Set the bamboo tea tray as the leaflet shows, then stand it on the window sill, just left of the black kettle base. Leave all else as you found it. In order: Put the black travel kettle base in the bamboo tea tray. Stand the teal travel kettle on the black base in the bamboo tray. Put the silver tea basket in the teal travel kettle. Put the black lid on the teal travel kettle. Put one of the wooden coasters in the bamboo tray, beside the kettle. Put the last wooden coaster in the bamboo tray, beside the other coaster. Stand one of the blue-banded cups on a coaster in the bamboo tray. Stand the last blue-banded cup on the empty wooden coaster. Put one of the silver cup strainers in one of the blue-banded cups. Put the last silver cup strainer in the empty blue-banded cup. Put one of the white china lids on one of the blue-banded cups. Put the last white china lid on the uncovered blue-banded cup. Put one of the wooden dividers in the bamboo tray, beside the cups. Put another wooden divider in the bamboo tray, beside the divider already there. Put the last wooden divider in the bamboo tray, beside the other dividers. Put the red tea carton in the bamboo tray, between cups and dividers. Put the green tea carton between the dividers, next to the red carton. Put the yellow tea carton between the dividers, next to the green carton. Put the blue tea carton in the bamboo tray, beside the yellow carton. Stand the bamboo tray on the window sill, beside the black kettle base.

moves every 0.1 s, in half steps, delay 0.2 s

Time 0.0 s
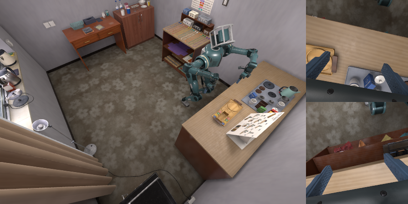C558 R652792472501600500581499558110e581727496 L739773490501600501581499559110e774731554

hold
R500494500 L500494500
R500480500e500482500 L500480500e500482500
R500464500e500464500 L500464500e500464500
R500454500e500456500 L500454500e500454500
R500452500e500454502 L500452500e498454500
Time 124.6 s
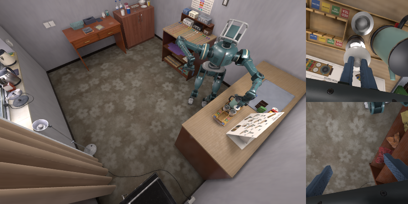C558 R595777524501600500595499470110e572712595 L711792411502600499575499566015e757743470

L500522500
hold
hold
hold
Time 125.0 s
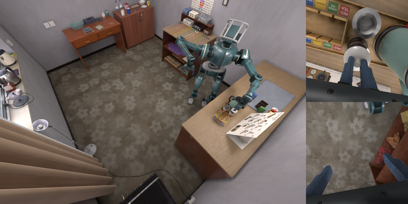C558 R595777524501600500595499470110e572712595 L711801410502600499575499566015e757746470

hold
L502510500502500502500
L504522497505500503500
L504524497
L502516500
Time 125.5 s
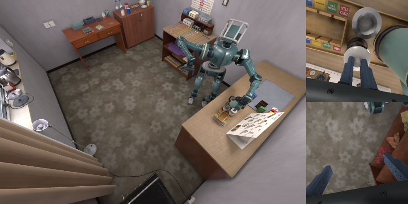C558 R595777524501600500595499470110e572712595 L712803410501600500576499566015e756747470

L500508500
hold
hold
hold
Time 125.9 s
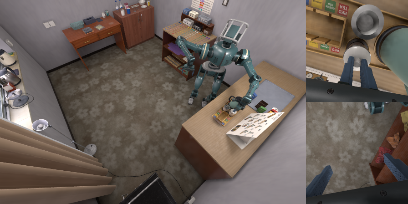C558 R595777524501600500595499470110e572712595 L712805410501600501576499566015e756748470

L500500500500500500510
hold
hold
hold
hold
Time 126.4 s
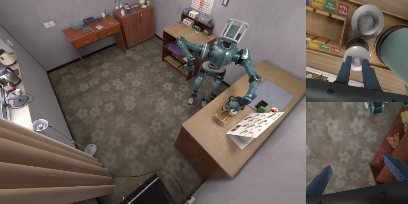C558 R595777524501600500595499470110e572712595 L712805410501600501576499566025e756748470

hold
L500470500
L500440500
L500428502
L500438502
L500464500
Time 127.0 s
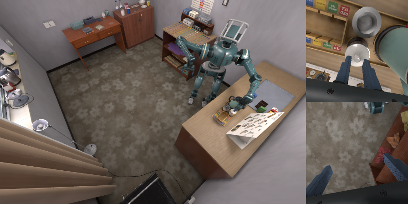C558 R595777524501600500595499470110e572712595 L712797410500600500575499566025e756744470

L500488500
hold
hold
B501500499
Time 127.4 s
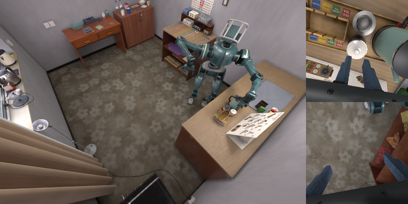C558 R595777524501600500595499470110e572712595 L712790410500600501575499566025e756741470

B504498489
B511496473
B518493456
B523490445
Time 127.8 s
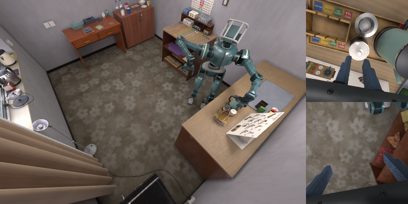C558 R592776526500600500594499466110e572712598 L705790408500600500578500563025e751741466

B524490442
B521491448
B516494461
B508497480
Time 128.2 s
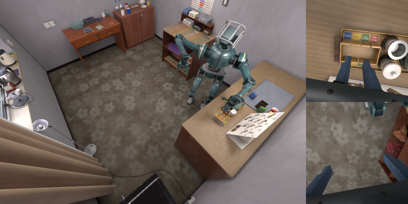C558 R578777537501600500587499451110e570713612 L669790402501600501587499549025e724741452

hold
hold
hold
hold
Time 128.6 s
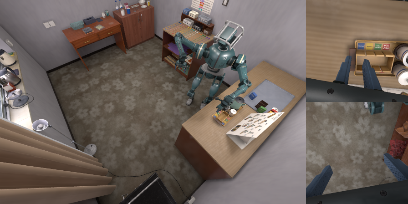C558 R575777540501600499585499448110e570712615 L662790402501600500589499546025e719741449

hold
hold
L525484502500500500506
L553470506
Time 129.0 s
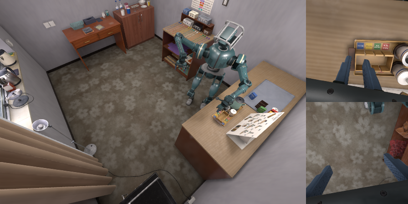C558 R575777540501600500585499448110e570712615 L662790402501600500589499546025e719741449

L582470508500498500500
L598480510500498500500
L605490511500498500500
L607494513502498500500
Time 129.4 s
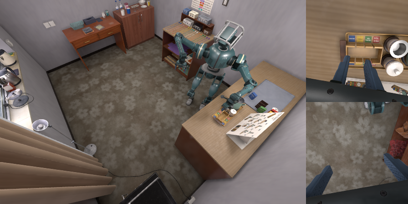C558 R575777540501600500585499448110e570712615 L678785404501600500588500547031e737741448

L609496512502496500500e602496520
L609500510
L607502511500498500500
L605504513500498500500
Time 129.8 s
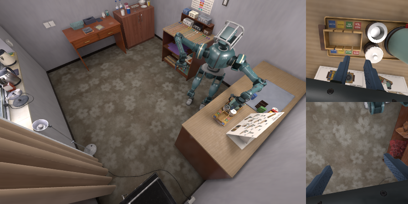C558 R575777540501600500585499448110e570713615 L701784406500600500587500548031e759741452

L607504513
L607504511502498500500
L607506511
L605508511500498500500
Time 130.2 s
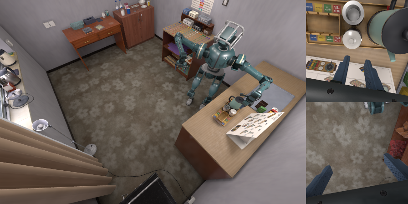C558 R575777540501600499585499448110e570713615 L725784409500600500587500550031e778742461

L607508511500496500500
L607510511
L605510511
L605512511500498498500
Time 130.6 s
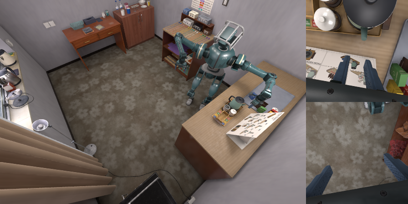C558 R575777540501600500585499448110e570713615 L748786412500600500586500551031e791741472

L607512511
L607514511500498500500
L605514511500496500500
L605516511
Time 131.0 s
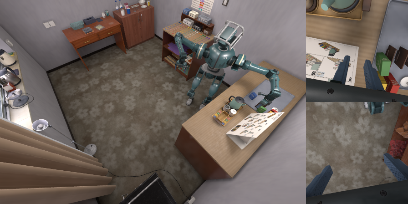C558 R575777540501600500585499448110e570713615 L772789414500600500585500552031e800739484

L605518511500498500500
L605520511500498500500
L603520511500498500500e513502522
L603522511500498500500
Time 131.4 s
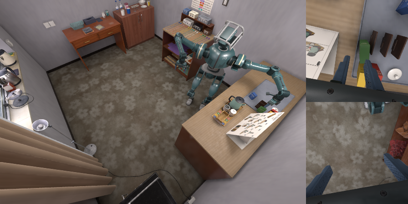C558 R575777540501600500585499448110e570713615 L795793417500600500584500554031e804737491

L604526509
L603530511500496498500
L598534510
L596538510498498500500
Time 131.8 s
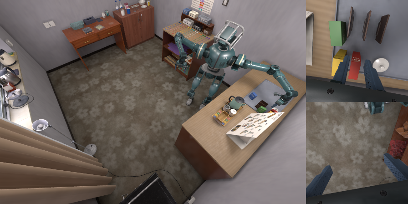C558 R575777540501600500585499448110e570712615 L818798420500600501583500556031e805737493

L586544508498498500500
L570548506
L545546504
L524538501
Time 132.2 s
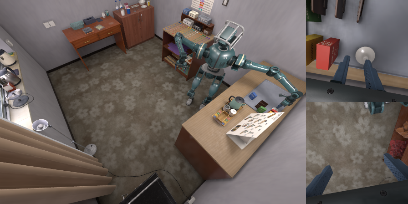C558 R575777540501600499585499448110e570712615 L836808422499600500582501557031e802739487

L510522499
hold
L500500500
hold
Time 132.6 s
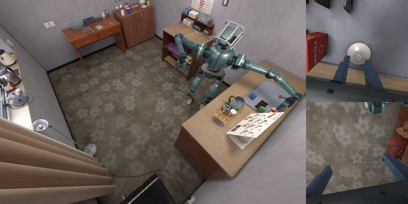C558 R575777540501600500585499448110e570712615 L840813422500600500582500557031e799741483

hold
hold
L503516504500498498500
L505532505
L503536504
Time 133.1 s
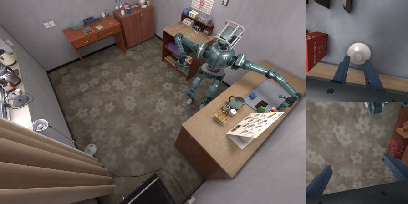C558 R575777540501600500585499448110e570712614 L840813422500600500582500557031e800741483

L500528500
L500514500
hold
hold
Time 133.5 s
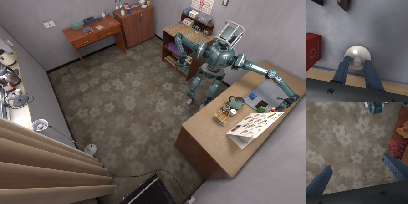C558 R575777540501600500585499448110e570712615 L840820423501600500582500557031e798743481

L500500500498500500479
hold
hold
L500500500
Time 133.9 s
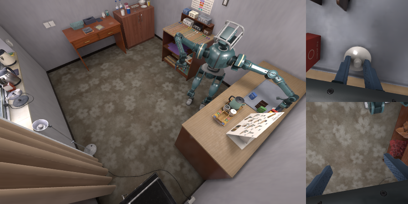C558 R575777540501600500585499448110e570712614 L840820423501600499582500557018e799743482

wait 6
L502500502
hold
hold
hold
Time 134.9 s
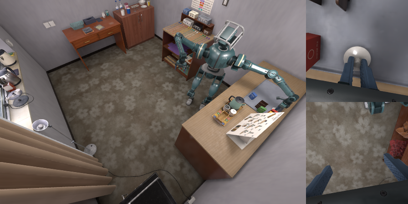C558 R575777540501600500585499448110e570712615 L841820423500600499582500557014e799743482

L496474501
L490446499
L474422502
L454412501502500500500
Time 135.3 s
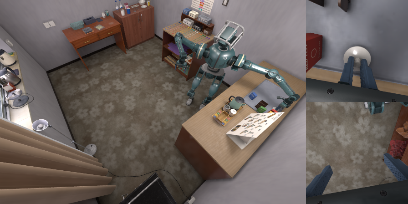C558 R575777540501600500585499448110e570712614 L840814423501600499582500557014e801740485

L437414501
L425422501e517494536
L415434500e512500525
L407442497e505496518
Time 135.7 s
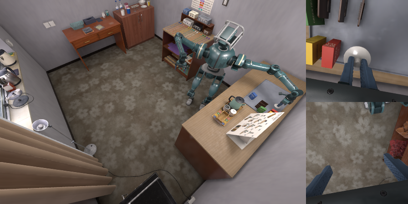C558 R575777540501600500585499448110e570712614 L827796423501600499582499557014e806737495

L403450498
L399456499
L394462495
L394468495
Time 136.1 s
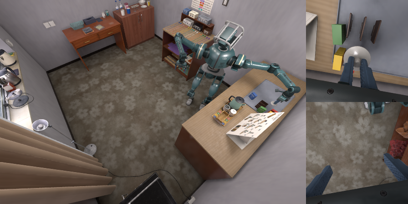C558 R575777540501600500585499448110e570713615 L806784422501600499582500558014e807736498

L394470495
L392472495
L392478495
L392482495
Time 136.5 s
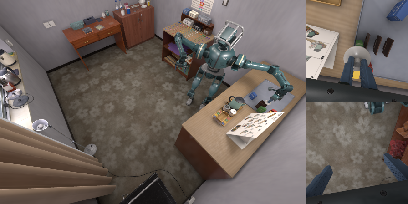C558 R575777540501600500585499448110e570713615 L783777421501600499582500558014e804737492

L392484495
L393486497
L393490499502500500500
L391494500e455506442
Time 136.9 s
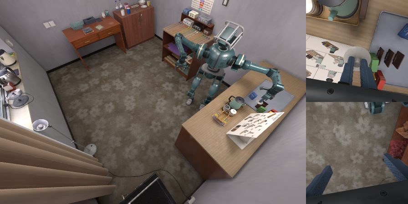C558 R575777540501600500585499448110e570713615 L759774420501600499582500558014e798739481

L391498502e454502446
Re500496500 L392504506e450504449
L392510508e446510449
L392514508e442510452
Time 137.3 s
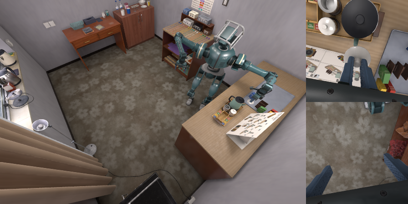C558 R575777540501600500585499448110e570712614 L735773420501600500582499558014e787740469

L395524511e443510458
L399534515500500502500
L409552515
L425566513
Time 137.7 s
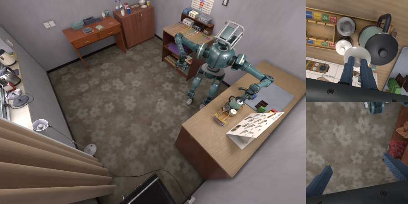C558 R575777540501600500585499448110e570712614 L712779423501600500582499558014e774743459

L451576509
L476576503
L494562501
L498544500
